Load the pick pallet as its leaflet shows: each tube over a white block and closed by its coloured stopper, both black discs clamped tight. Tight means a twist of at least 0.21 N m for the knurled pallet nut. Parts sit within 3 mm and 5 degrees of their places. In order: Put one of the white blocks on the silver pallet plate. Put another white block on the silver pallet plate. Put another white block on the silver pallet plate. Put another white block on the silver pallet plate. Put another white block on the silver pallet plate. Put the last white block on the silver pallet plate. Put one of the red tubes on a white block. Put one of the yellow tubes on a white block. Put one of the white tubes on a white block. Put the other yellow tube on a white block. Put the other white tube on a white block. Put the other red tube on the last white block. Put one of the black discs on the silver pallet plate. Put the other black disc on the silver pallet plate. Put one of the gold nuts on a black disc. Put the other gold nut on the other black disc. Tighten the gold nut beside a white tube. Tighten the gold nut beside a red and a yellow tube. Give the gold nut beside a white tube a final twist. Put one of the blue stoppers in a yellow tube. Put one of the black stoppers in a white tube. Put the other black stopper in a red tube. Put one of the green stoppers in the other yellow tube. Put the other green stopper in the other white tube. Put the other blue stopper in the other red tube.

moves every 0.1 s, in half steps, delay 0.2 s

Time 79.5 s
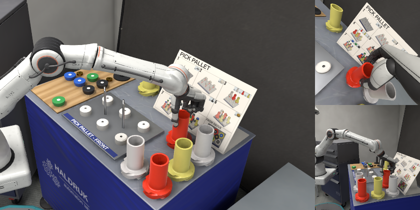C536 R540728546500600501554499584060t521523677i534604678m509605678r486557594l470556585e426642500

Ri498483497m500483495r500500496l501501496
Rr500500496
Rr500501496l501501497
R500488500r500501496l500501497
R498472501
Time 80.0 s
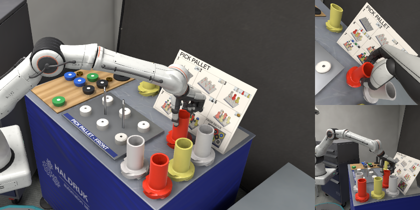C536 R540728546500600501554499584057t521526676i534603678m509604678r486557587l470557579e426642500

R496448501r499501496l500501497
R492424503
R483410506r499501497l500501497
R473402514
R461404521r500502499
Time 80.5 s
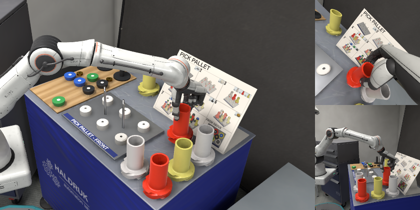C536 R539719546500600501554499584057t521526677i534603678m509604678r486558582l470558574e424640500

R450410527501502502500
R438420534t503535492r500502499
R428432542
R420442544
R417450546
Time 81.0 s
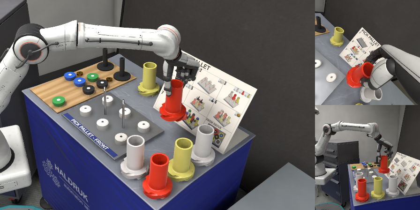C536 R528694553500600501555499583057t521526677i534603678m509604678r486560580l469559572e412631501

R415454546
R414454549499502503500
R414462549
R410472550
R411496548501500502500
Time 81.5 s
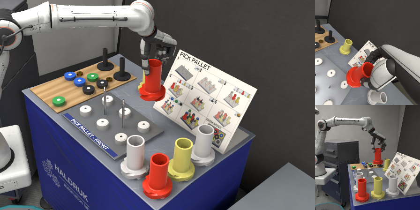C536 R505681566500600501556499583057t521526677i534603678m509604678r486561579l469559572e393621501

R417522546
R433554538
R452578526500500500500
R471594515
R487596505503502501500
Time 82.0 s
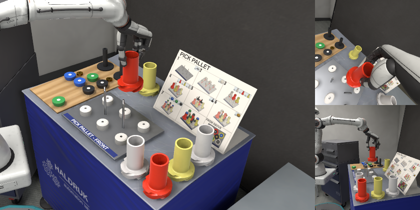C536 R483684579500600500557500582057t521526677i534603678m509604678r486561579l469559572e378617499

R494590500
R497574497
R499556496
R499538498
R499520498
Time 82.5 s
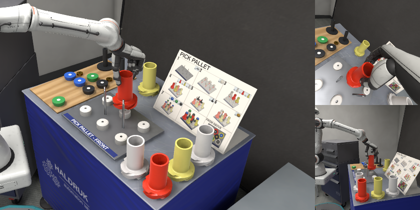C536 R479710581499600501558500582057t521526677i534603678m509604678r486561579l469559572e379617500

hold
hold
R499496498
hold
R499500498
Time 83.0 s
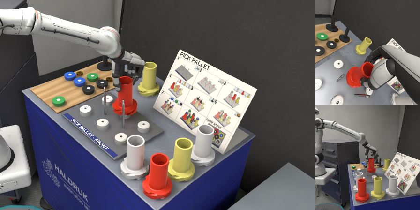C536 R479715581499600501558500582057t521526677i534603678m509604678r486561579l469559572e380618501

R501504497
R501510497501500502500
R499516498
R499520498
R499522498
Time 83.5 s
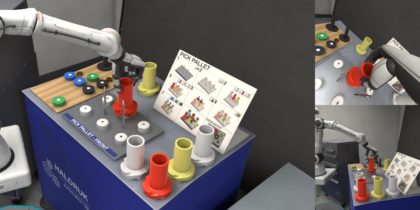C536 R479717581498600501558500582057t521526677i534603678m509604678r486561579l469559572e381618501

R499522496
R497522497
R497518499
R499512498
R499506498
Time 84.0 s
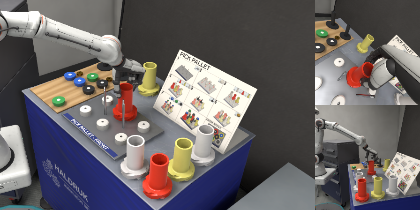C536 R479724581498600501558500582057t521526677i534603678m509604678r486561579l469559572e383618503

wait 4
Rt501518497i499492498m500492498
Rt500499500i500499500m500499500
R497496499i500501500m500501500
R497492499t500499500i500502500m500501500
R499480498t500499500i500502500m500502500
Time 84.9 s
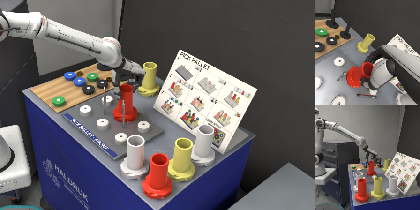C536 R479725581498600501558500582058t521525677i534604678m509604678r486561579l469559572e383619503

R500462496t500498500i500503500m500503500
R505438490t500493500i500509500m500509500r500500504l500498504
R512424481t500489500i500514500m500513500r500498505
R531434457t500492500r500497510l501497505
R550456433t500497500l501498506
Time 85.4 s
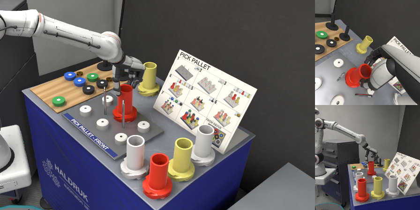C536 R480717581499600501558500582068t521520677i534609678m509610678r486560580l469558573e381618501

R561480418i499501500r500500505l501500505
R564494413500502500500r500500503l500501504
R566500412r500500503l500500503
R564500413
R562498413497502499500l501499502
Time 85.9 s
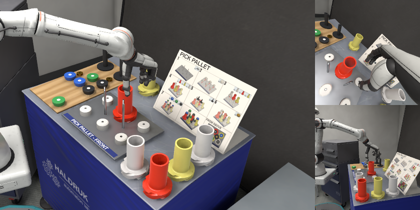C536 R493707563499600502558499582086t521513677i533620678m509620678r486558591l469556582e384618498

R562498413
R562498413
R562500415
R562500415
R562500415497502499500
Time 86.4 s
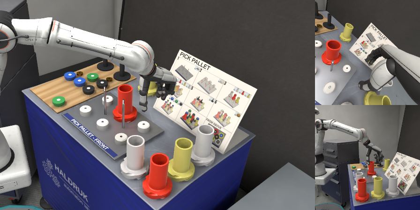C536 R511707539499600502559499581086t521513677i533620678m509620678r486558593l470555585e396622495

R561498416
R561498416499502498500
R559500416
R556506422
R544522439
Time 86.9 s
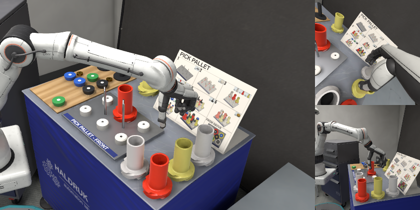C536 R529707516500600501559499581086t521513677i533620678m509620678r486558593l470555585e411630489

R530538459499502498500
R513538483
R502526495
R497512499
hold
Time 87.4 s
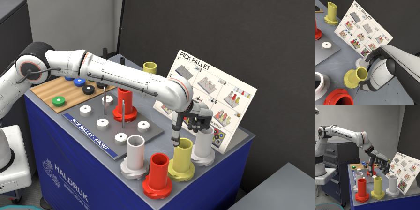C536 R540714502500600502560499580086t521513677i533620678m509620678r486558593l470555585e422638483

hold
hold
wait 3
R496498501
hold
hold
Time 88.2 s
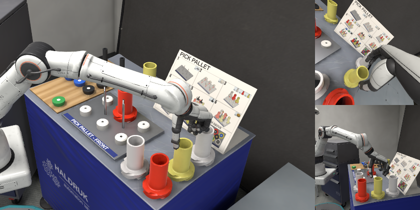C536 R540716501501600501560499580086t521513677i533620678m509620678r486558593l470555585e421638483

hold
R498508501498500501500t500505500i500496500m500495500
R498520501
R499532503i500496500m500495500
R498538501t500504500i500496500m500495500
R497538499t500504500i500495500m500495500
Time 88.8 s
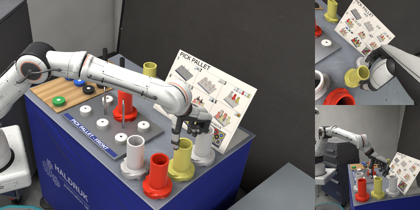C536 R540719502500600500560500580078t521517677i533616678m509615678r486558593l470555585e422639484

R497532499t500504500i500495500m500495500
R498520501t500504500i500495500m500495500
R498512501t500504500i500495500m500495500
R498504501t500504500i500495500m500495500
Rt500499500i500494500m500495500
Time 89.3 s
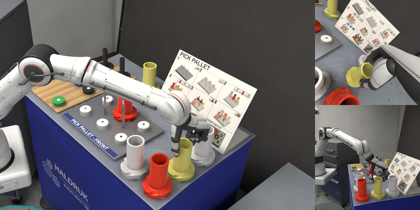C536 R540727502500600500560500580066t521522677i533610678m509608678r486558593l470555585e423640483

Rt500499500i500494500m500500499
Rt501506499i500497499m500497499
R497498499t502521497i500494498m500492498r500500497l500501497
Rt502533493i499488497m499486496r500500496l501500496
Rt502535492i498484497m499484495r500500496l501501496
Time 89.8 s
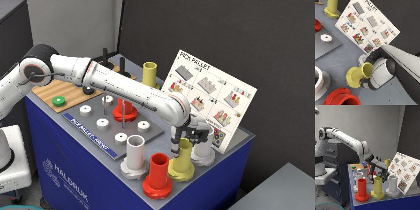C536 R540728502500600500560500580060t521522677i533603678m509605678r486558593l470555585e424640483

Rt502535492i498483497m499483495r500500496l501501496
R498494501m500482495r500500496
R498480501r500501496l500501497
R497460503m500483495r499501496l500501497
R490436512
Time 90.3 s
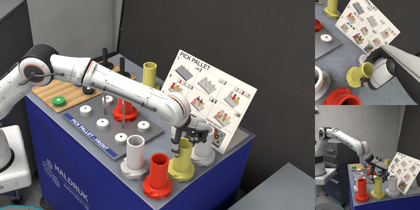C536 R540728502500600500560500580057t521526676i534603678m509604678r486558586l470557578e423640483

R479424525r500501496l500501497
R465430549
R450452574
R441474588r499502498l500501498
R438488591
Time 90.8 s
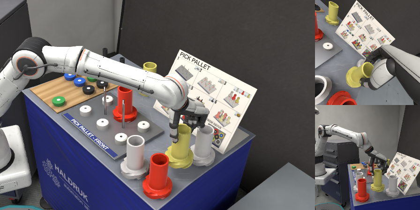C536 R536713507501600501560499580057t521526676i534603678m509604678r486559581l469558574e417634486

R438494591501500502500
R437494589
R437494589
R439492589
R441492588
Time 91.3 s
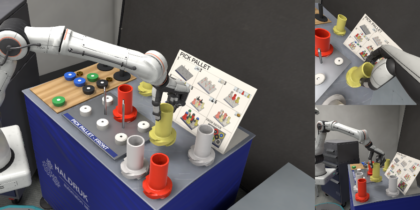C536 R519710532500600500560500580057t521526676i534603678m509604678r486561580l469559572e402625494

R441496584
R450508567
R463518550
R480524527
R493522509
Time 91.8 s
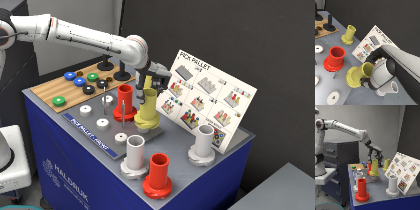C536 R504710555500600500560500580057t521526676i534603678m509604678r486561580l469559572e391620499

R496514501
hold
hold
hold
R499498498
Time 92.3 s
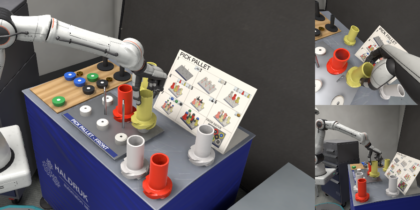C536 R501715559499600500560500580057t521526676i534603678m509604678r486561580l469559572e391620500

hold
R499498496
hold
hold
R499496498
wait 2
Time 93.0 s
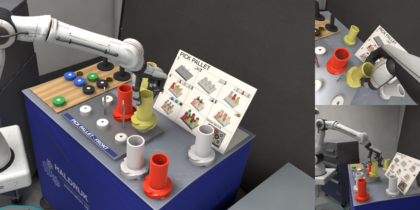C536 R501715559499600500560500580057t521526676i534603678m509604678r486561580l469559572e391621500

R497502499
R497508497501500497500
R497512497
R499514498
R499520498
R497524499
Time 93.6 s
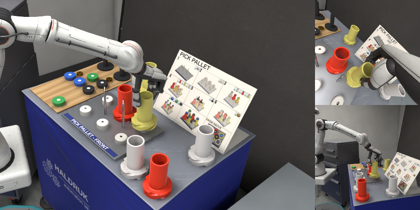C536 R501717559500600501560499580057t521526676i534603678m509604678r486561580l469559572e391621500

R497522499
R497518499
R499514498
R499510498
R497504499
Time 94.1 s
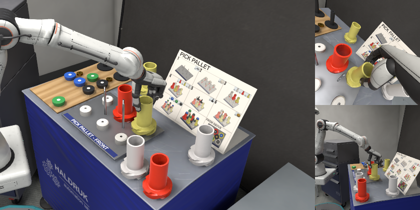C536 R501723559500600501560499580057t521526676i534603678m509604678r486561580l469559572e393621500

hold
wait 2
Rt502518497i499492498m500491497
Rt501500500i500499500m500499500
R497496499t500499500i500501500m500501500
R497492499t500499500i500501500m500501500
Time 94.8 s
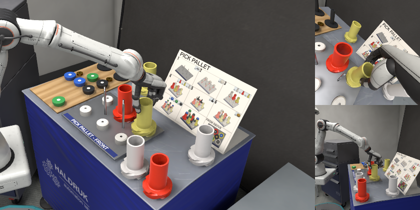C536 R502725559500600501560499580057t521525676i534604678m509604678r486561580l469559572e394622501

R499480498t500499500i500502500m500502500
R501464497500502500500t500498500i500503500m500503500
R504442494500504500500t500493500i500509500m500509500r500500504l501498504
R514430491500508500500t500489500i500513500m500513500r500498505
R536436476500516500500t500492500r500497510l501497508
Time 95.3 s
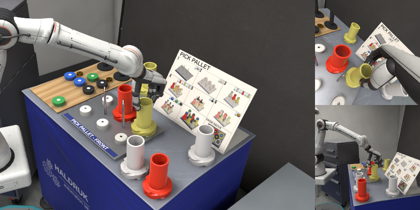C536 R502717559500600501561499579068t521520677i534609678m509610678r486560581l469559573e391621500

R562450460500522500500t500497500l500499505
R578474450500526500500r500500505l500499503
R584492450500528500500r500500503l501500502
R585498447500532500500r500500503l501500502
R587498447499532498500l501500502
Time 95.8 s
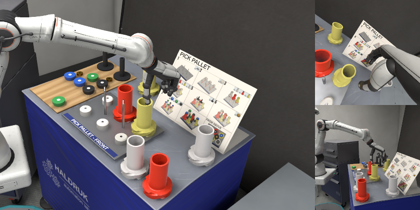C536 R516707550500600501575500567085t521513677i534619678m509620678r486558590l469556580e395622499

R585498447499532496500l500500503
R585500447499532496500r500500501
R585498447499532496500
R584500450499532498500
R582504451499528496500
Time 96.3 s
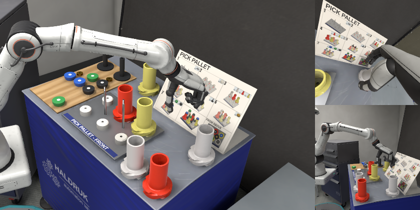C536 R541707535499600501591501541085t521513677i534619678m509620678r486558594l469556584e410629499

R577510455499524496500
R554524467499518496500
R535538479499514496500
R517536489499510496500
R504526499
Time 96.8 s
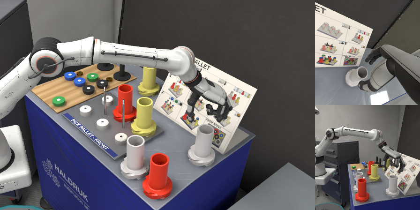C536 R560711524499600501598501519085t521513677i534619678m509620678r486558594l469556585e425642499

R498514501499502498500
hold
hold
hold
hold
hold
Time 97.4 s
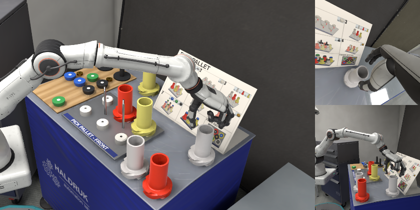C536 R561716523500600501599500515085t521513677i534619678m509620678r486558594l469556585e427644499

R496498501
hold
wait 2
R500508500t500505500i500495500m500495500
R500520500
R498534501t500505500i500495500m500495500
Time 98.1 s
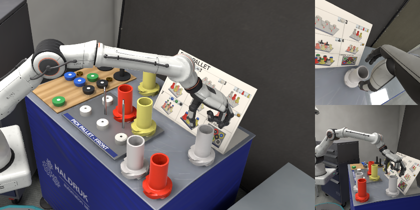C536 R561716524500600501599500515085t521513677i534619678m509620678r486558594l469556585e427643499

R497538499t500504500i500495500m500495500
R497536499499500498500t500504500i500495500m500495500
R497528499t500504500i500495500m500495500
R498518501t500504500i500495500m500495500
R498512501t500504500i500495500m500495500
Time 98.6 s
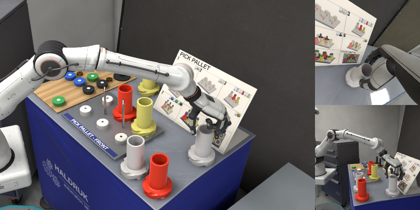C536 R561727523500600501599500515067t521521677i534610678m509610678r486558594l469556585e428645499

Rt500504500i500495500m500495500
R497500499t500504500i500499500m500499500
Rt500506499i499497499m500497499r500500499
Rt501519497i499491498m500492497r500500496l501500497
Rt502531494i498484497m499485496l501501496
Rt503533493i498483497m499484496r500500496
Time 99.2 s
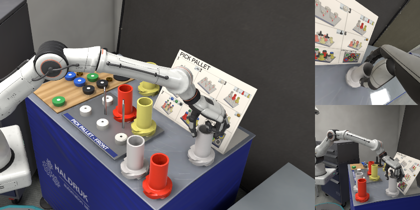C536 R561728524500600501599500515059t521525677i534605678m509606678r486558593l469556584e428645499

Rt503534492i498482497m499483496r500500496l501501496
Rr500500496
R497496499r500501496l501501497
R497482499r500501496l500501497
R498460501
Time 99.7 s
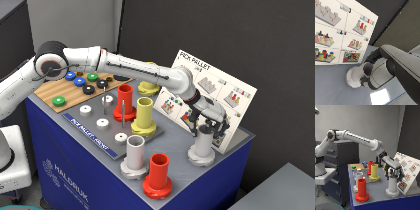C536 R562728523500600501599500515057t521526677i534604678m508604678r486558586l470557578e428645499

R498430501t502534492r500501496l500501497
R494408502
R486394509r499501497l500501497
R478394517
R465398526r499502499
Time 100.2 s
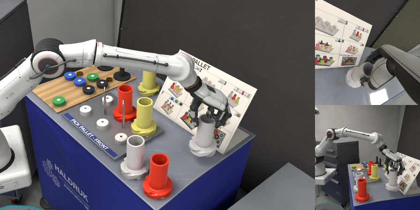C536 R560710524501600501599499515056t521526677i534604678m508604678r486559581l469559573e425642499

R451406535
R438416546
R428432554
R420450561
R415464563
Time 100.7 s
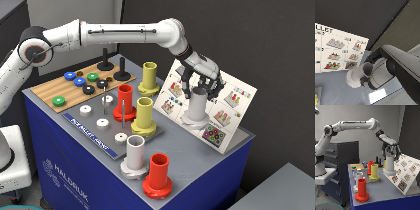C536 R547686535501600501599499515056t521526677i534604678m508604678r485561580l469560572e413632502

R412474567
R410480567
R410484567
R410482567
R411482565
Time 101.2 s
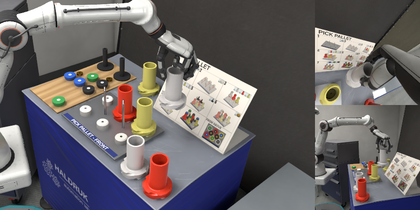C536 R526680551501600501599499515056t521526677i534604678m508604678r485561580l469560572e398624504

R409484566
R410484567
R410484567
R410484567500500504500
R409484566
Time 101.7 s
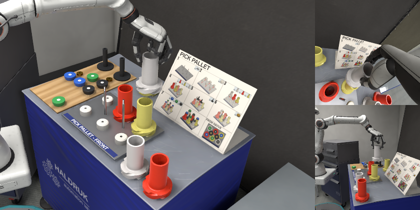C536 R502675569501600500599499515056t521526677i534604678m508604678r485561580l469560572e383619503

R409486566
R409490566
R413500564
R414514566
R420540560
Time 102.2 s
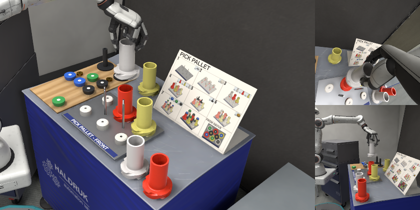C536 R477672588500600500599500515056t521526677i534604678m508604678r485561580l469560572e374617503

R429560550
R446580537501500502500
R463594526
R479602512
R491602503
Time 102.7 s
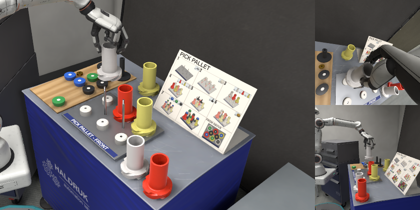C536 R458691602500600499599500514056t521526677i534604678m508604678r485561580l469560572e371617505

R496586500
R499570496
R500550496
R500534496
R499514496
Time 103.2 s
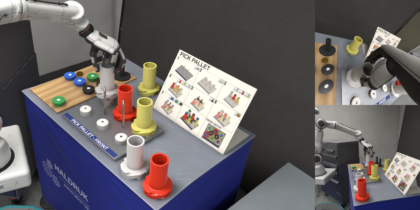C536 R457712603499600499599501514056t521526677i534604678m508604678r485561580l469560572e373618508

hold
hold
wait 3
R500496496
hold
hold
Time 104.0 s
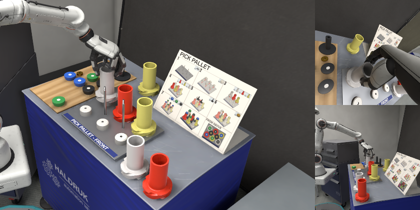C536 R457715603499600500599501514056t521526677i534604678m508604678r485561580l469560572e374618509

Rt501534492m500483495r500501499
hold
R499500498
R499506498
R499510498501500497500
R499512498
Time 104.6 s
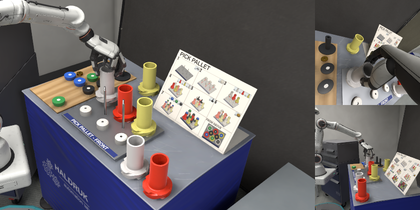C536 R457715603499600500599501514056t520526677i534604678m508605678r486561579l469560572e374618509

R499514498
R499520498
R499522496
R499522496
R499518498
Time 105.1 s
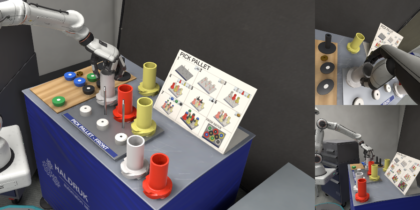C536 R457721603500600500599500514056t520526677i534604678m508605678r486561579l469560572e375618511

R499512498
R499506498
Rt504534492
hold
hold
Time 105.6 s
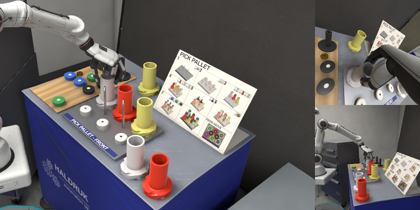C536 R457725603501600500599499514056t520527677i534604678m508605678r486561579l469560572e375619512

Rt502517497i499491498m500491497
Rt499500500i500499500m500499500
R500498496t500499500i500501500m500501500
R499494496t500499500i500502500m500502500
R499482496t500499500i500502500m500502500
R502464499t500498500i500502500m500502500
R505440502500496500500t500493500i500508500m500507500r500498505l501498505
R514428508500494500500t501487500i500513500m500512500l500498504
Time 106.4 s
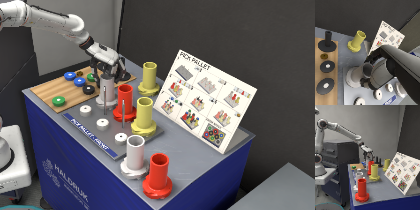C536 R457721603501600500599499514063t520523677i534607678m509608678r486561579l469560572e375618511

R537436525500490500500t501490500r500497509l501497508
R561452544499486503500t501496500r500499506l500499505
R576476555499482503500r500500505l500500504
R579492558502480499500t500502500r500500503l501500502
R579498558502480499500t500501500r500500503l501500502
